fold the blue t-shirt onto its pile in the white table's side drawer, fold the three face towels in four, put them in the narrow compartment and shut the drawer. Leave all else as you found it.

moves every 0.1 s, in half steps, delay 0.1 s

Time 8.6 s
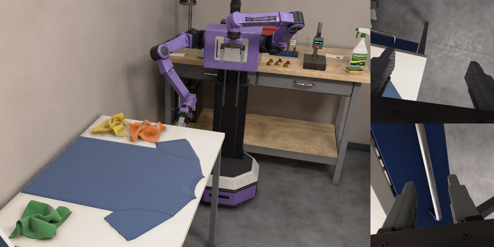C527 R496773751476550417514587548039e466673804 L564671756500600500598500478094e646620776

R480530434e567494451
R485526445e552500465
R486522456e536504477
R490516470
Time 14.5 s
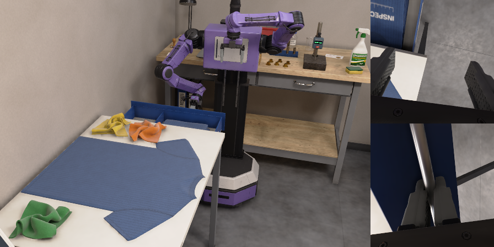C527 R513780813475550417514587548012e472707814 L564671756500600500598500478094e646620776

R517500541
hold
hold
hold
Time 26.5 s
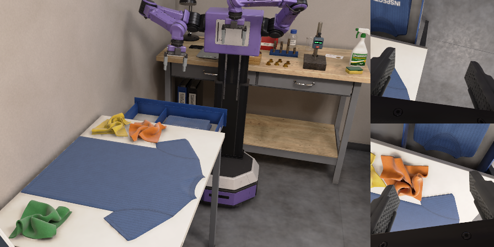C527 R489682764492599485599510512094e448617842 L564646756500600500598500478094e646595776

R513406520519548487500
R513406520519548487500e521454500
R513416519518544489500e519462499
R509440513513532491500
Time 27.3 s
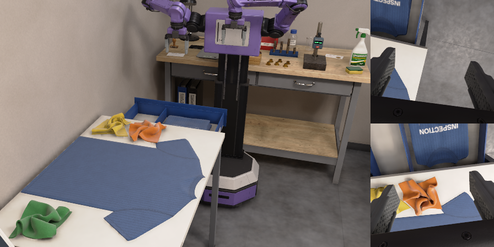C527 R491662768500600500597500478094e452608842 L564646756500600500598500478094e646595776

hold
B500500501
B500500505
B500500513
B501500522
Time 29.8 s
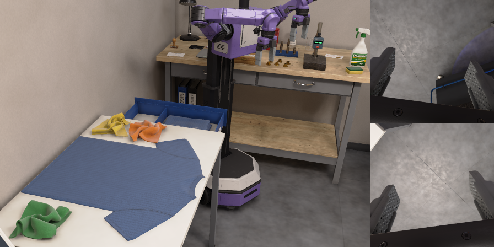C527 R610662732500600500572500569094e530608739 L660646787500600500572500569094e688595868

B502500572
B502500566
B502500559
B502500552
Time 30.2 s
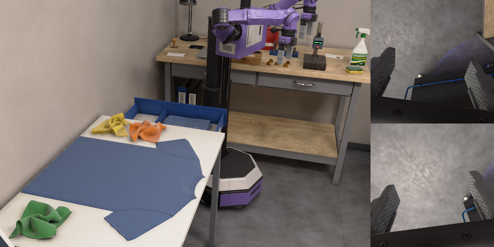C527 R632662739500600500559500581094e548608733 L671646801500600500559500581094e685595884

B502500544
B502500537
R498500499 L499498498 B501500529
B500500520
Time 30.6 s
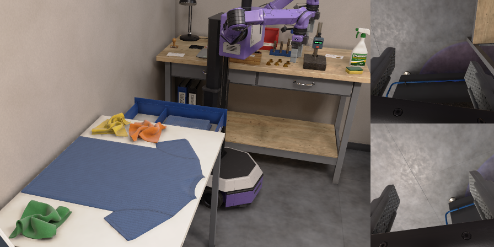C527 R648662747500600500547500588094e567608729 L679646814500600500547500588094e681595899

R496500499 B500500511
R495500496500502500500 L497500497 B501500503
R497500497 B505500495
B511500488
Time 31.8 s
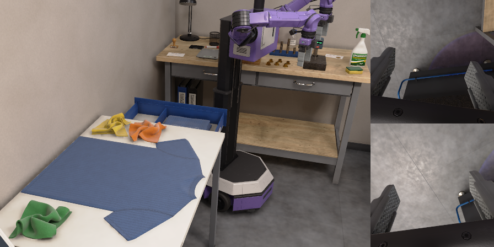C527 R652662727500600500559500581094e568608720 L691645790500600500558500581094e705595872

B562496437
L499500498 B566496433
B570496432
R497500497 B573495428
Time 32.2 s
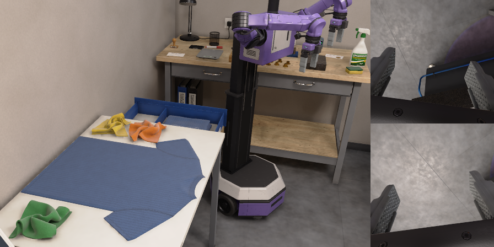C527 R650662705500600500571500570094e566608712 L700646759500600500571500570094e727595838

L499500498 B576495424
B578494422
B579494421
B580494420
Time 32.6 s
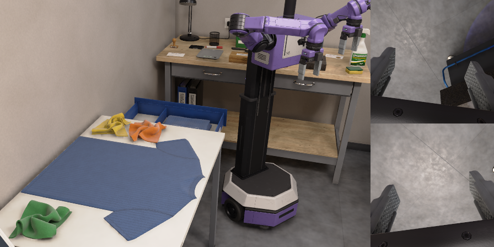C527 R641662674500600500586500551094e560608700 L702646716500600500586500552094e748595780

B580494422
B581494421
B580494420
B579494422
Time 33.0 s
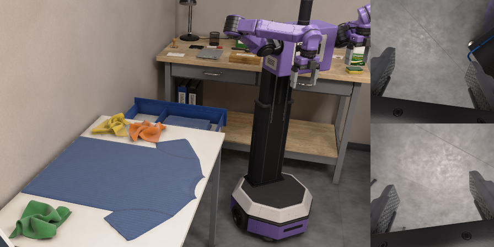C527 R626662648500600500595500531094e553608691 L695646675500600500595500531094e754595727

B576494423
B574494426
B572494430
B569495434
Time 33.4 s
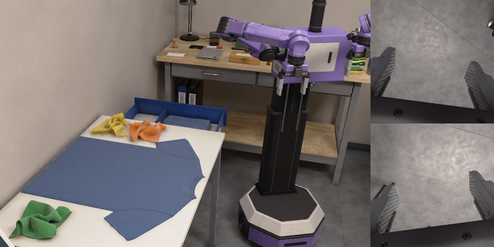C527 R609662629500600500599500512094e547608686 L682646642500600500599500513094e751595689

B565495438
B560496441
B556496446
B551497452
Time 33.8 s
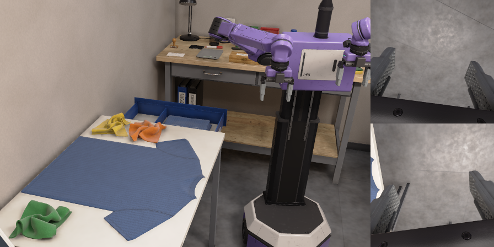C527 R587662612500600500600500492094e537608680 L661646611500600500600500492094e737595638

B546497457
R501498502 B540498463
B534498470
L503498503 B528499477
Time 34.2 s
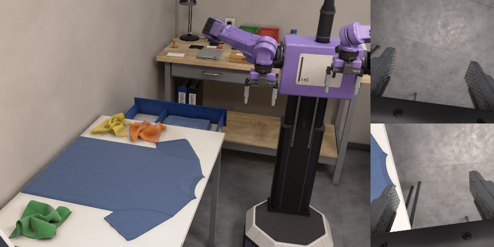C527 R571662605500600500598500479094e531608679 L645646594500600500598500480094e725595613

R503498503 B521499483
R504498501 L505498504 B515499489
B508499494
B505499498
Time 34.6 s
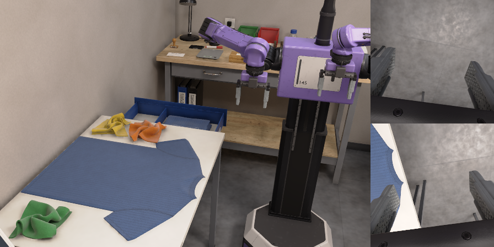C527 R565662601500600500597500475094e529608677 L638646587500600500597500475094e720595605

B509499499
B519499498
B532499500
R495506490 B543500506
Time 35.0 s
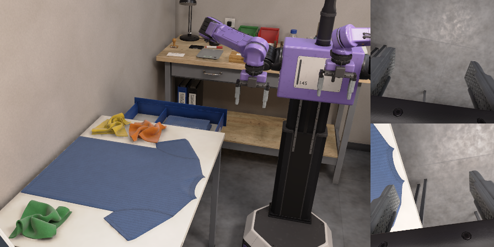C527 R564661600500600500596500473094e528608675 L637645585500600499596500474094e718595600

B553500509
B560501509
B567501507
B571501507
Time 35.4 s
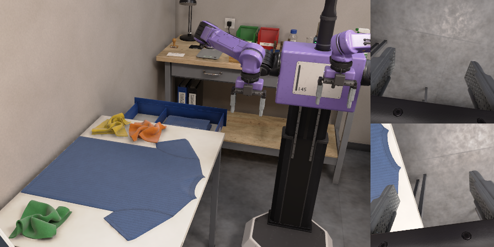C527 R557662577500600500596500473094e521608649 L630646562500600500596500474094e711595575

B573501505
B573502505
B571502504
B567502502
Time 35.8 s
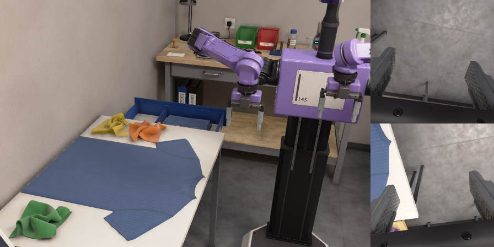C527 R550662548500600500597500474094e514608621 L623646534500600500597500474094e704595547

B561501500
B553501500
B543501499
B533501499
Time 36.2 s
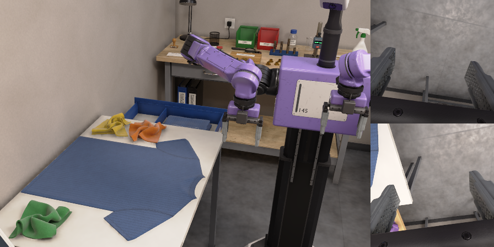C527 R545662527500600501597500474094e509608603 L618646512500600500597500475094e700595530

B521501498
B510501498
B503501495
B502501489
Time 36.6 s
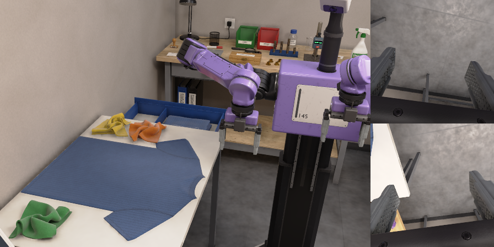C527 R543662517500600501597500474094e507608594 L615646503500600500597500475094e697595521

B505501481
B508501474
R495504494 B511501466
R497502497 L495502494 B513501459
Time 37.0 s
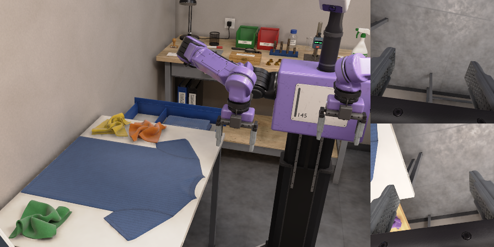C527 R538662521500600500595500469094e505608599 L610645503500600500595500470094e691595514

B515501451
B517500445
R499500504 L499500504 B519500438
B521500432
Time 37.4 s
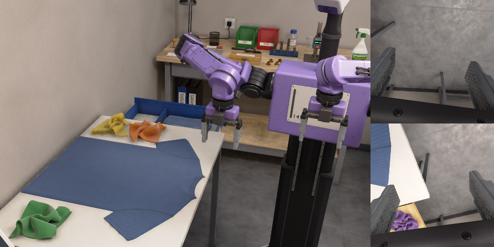C527 R527662527500600500591500459094e504608608 L596646501500600500591500459094e680595505

R496502499 B522499426
L498500499 B524499420
B526499415
B527499412
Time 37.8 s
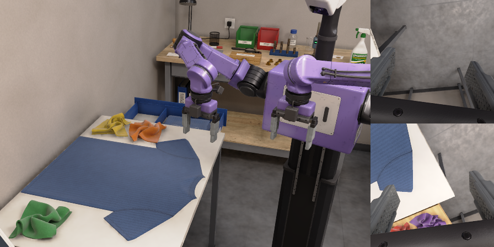C527 R509662542500600500581500441094e503608628 L571646502500600500581500441094e650595486

R499500502 L498500501 B528498406
R499500502 B529498404
B530498402
B530497401
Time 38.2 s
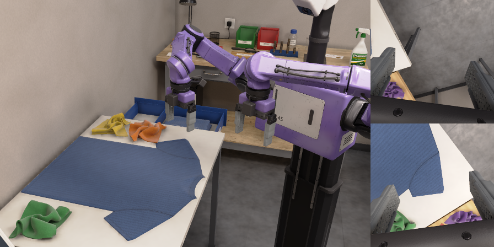C527 R493662563500600500564500423094e508608649 L544646510500600500565500424094e616595476

B530497399
B530497400
B530497403
B530497403
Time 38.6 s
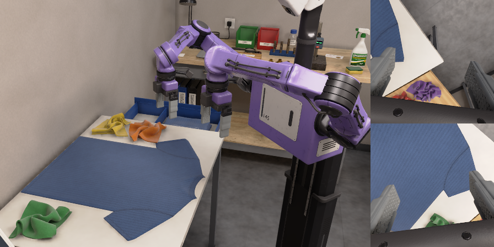C527 R482662590500600500542500409094e518608669 L517646525500600500543500410094e578595474

B529497406
B528497409
B527497414
B526497419
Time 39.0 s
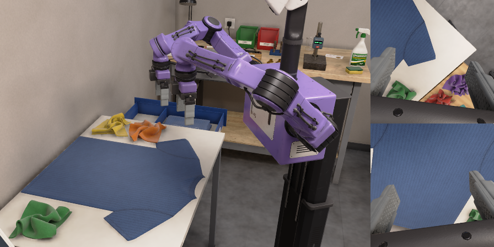C527 R478662618500600500519500402094e533608685 L496646546500600500519500402094e543595481

B525497424
B523497429
B521498436
R501498498 B519498442
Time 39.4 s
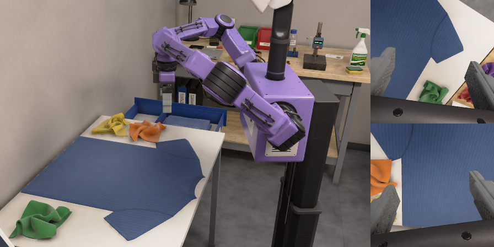C527 R480662639500600500500500400094e544608693 L484646565500600500500500400094e522595490

L503498497 B517498449
B515498454
R501500498 B513498462
B510499469
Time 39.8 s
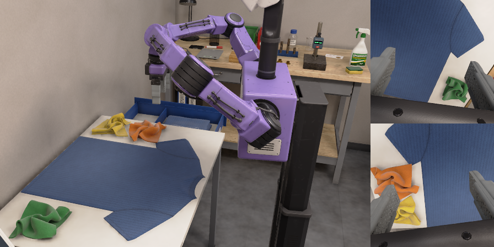C527 R484662656500600500484500401094e557608700 L476646583500600500484500401094e500595504

B508499477
B505499484
R499498496 L501500496 B503499490
L501500496
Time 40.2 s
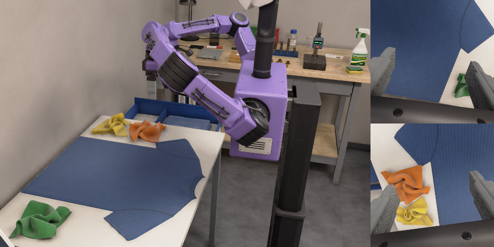C527 R486662663500600500478500403094e561608701 L474646590500600500478500402094e494595508

hold
hold
hold
hold
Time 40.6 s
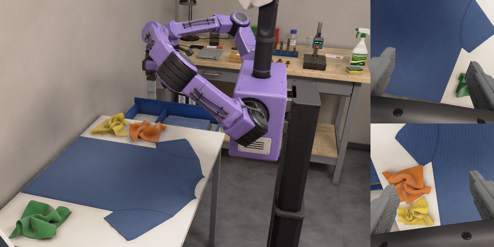C527 R486662662500600500477500403094e561608701 L474646589500600500478500402094e494595508

B500500500
R500506500e500506500 L500506500e500506500
R500518500e500518500 L500518500e500518500
R501536498e500536500 L500536500e500536500
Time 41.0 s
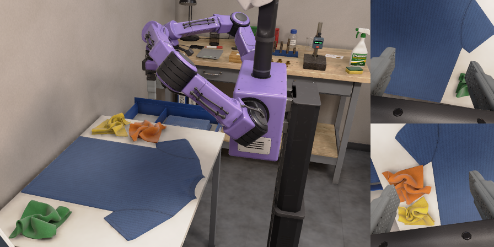C527 R486662663500600500477500403094e561608701 L474646590500600500478500403094e494595508

R500552500e500550500 L500552500e500550500
R500568500e499560502 L500568500e496562499
R500570500e499562502 L500570500e496564499
R500566500e499562502 L500568500e496562499
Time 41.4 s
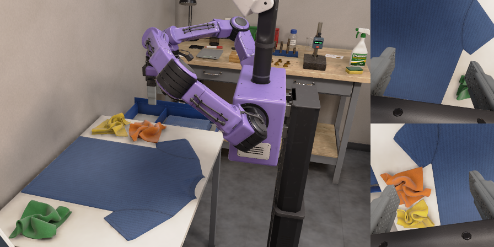C527 R486669663500600500477500403094e561614701 L474652590500600500478500403094e494601508

R500562500e500560500 L501562498e498560499
R500558500e500560500 L501560498e500558500
R500560500e500560500 L501558498e500560500
R500558500e500560500 L500558500e500560500
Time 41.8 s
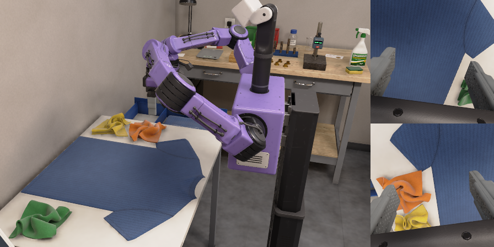C527 R486680663500600500477500403094e560625701 L474664590500600500478500403094e493613508

R500558500e500558500 L500556500e500558500
R500556500e500556500 L500556500e500556500
R501554498e500556500 L500556500e500556500
R501556498e500556500 L500556500e500556500
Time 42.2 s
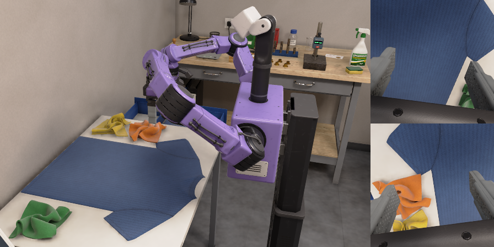C527 R486688663500600500477500403094e560632701 L474671590500600500478500402094e493619508

R501556498e500556500 L500556500e500556500
R500552500e501554498 L500552500e502554501
R500542500e502552499 L500542500e506550502
Le506536502
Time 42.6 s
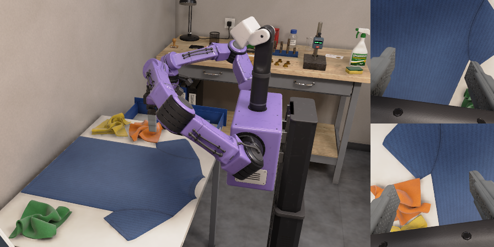C527 R486697662500600500477500403094e560642701 L474681590500600500478500402094e493630508

hold
hold
hold
R500502500
